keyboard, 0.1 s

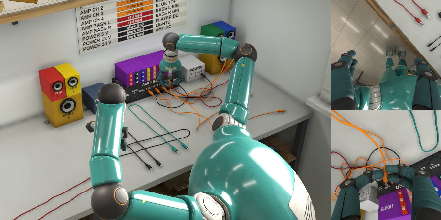R 35 1128 1860, -1 98 17, -100 -1 -2, 4, tips 0 -12 129, 12 7 131, -12 10 131. L -136 974 1160, 0 100 0, 27 0 96, 126, tips 0 75 145, 12 -74 147, -12 -74 147. Base. Camera 1231, 1 56 83, 100 -2 0

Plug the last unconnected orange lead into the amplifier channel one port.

R> a4 f2 s3 q2 l1 x4
